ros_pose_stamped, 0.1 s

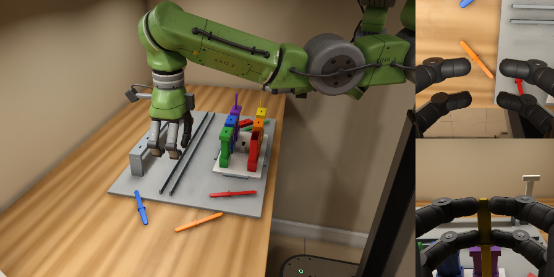R 366 -81 230, 100 -1 0, -1 -100 0, 7, tips 18 -12 130, 18 11 130, -18 12 131, -18 -12 131. L 513 298 180, 0 0 -100, -1 -100 0, 24, tips 18 20 131, 18 -20 130, -18 -20 130, -18 20 131. Base. Camera 297 865 549, 21 -85 -49, -97 -24 0
right_pose: {position: {x: 0.3655, y: -0.0805, z: 0.2300}, orientation: {x: 0.707, y: -0.003, z: 0.707, w: 0.006}}
right_gripper: {position: 0.0073}
right_thumb: {thumb_x: 0.0184, thumb_y: -0.0121, thumb_z: 0.1298}
right_index: {index_x: 0.0184, index_y: 0.0112, index_z: 0.1301}
right_middle: {middle_x: -0.0184, middle_y: 0.0121, middle_z: 0.1308}
right_ring: {ring_x: -0.0184, ring_y: -0.0124, ring_z: 0.1305}
left_pose: {position: {x: 0.5125, y: 0.2979, z: 0.1795}, orientation: {x: -1.000, y: 0.004, z: 0.001, w: 0.000}}
left_gripper: {position: 0.0238}
left_thumb: {thumb_x: 0.0183, thumb_y: 0.0199, thumb_z: 0.1306}
left_index: {index_x: 0.0184, index_y: -0.0199, index_z: 0.1301}
left_middle: {middle_x: -0.0184, middle_y: -0.0202, middle_z: 0.1305}
left_ring: {ring_x: -0.0184, ring_y: 0.0200, ring_z: 0.1309}
base: {forward: 0.0000, left: 0.0000, turn_left: 0.000}

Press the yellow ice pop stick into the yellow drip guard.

right_pose: {position: {x: 0.3646, y: -0.0795, z: 0.2285}, orientation: {x: 0.708, y: -0.003, z: 0.706, w: 0.000}}
right_gripper: {position: 0.0000}
right_thumb: {thumb_x: 0.0184, thumb_y: -0.0081, thumb_z: 0.1277}
right_index: {index_x: 0.0184, index_y: 0.0017, index_z: 0.1245}
right_middle: {middle_x: -0.0184, middle_y: 0.0018, middle_z: 0.1243}
right_ring: {ring_x: -0.0184, ring_y: -0.0018, ring_z: 0.1243}
left_pose: {position: {x: 0.5128, y: 0.2976, z: 0.1794}, orientation: {x: -1.000, y: 0.004, z: 0.001, w: 0.000}}
left_gripper: {position: 0.0240}
left_thumb: {thumb_x: 0.0183, thumb_y: 0.0195, thumb_z: 0.1307}
left_index: {index_x: 0.0184, index_y: -0.0206, index_z: 0.1297}
left_middle: {middle_x: -0.0184, middle_y: -0.0210, middle_z: 0.1304}
left_ring: {ring_x: -0.0184, ring_y: 0.0206, ring_z: 0.1303}
base: {forward: 0.0000, left: -0.0001, turn_left: 0.000}
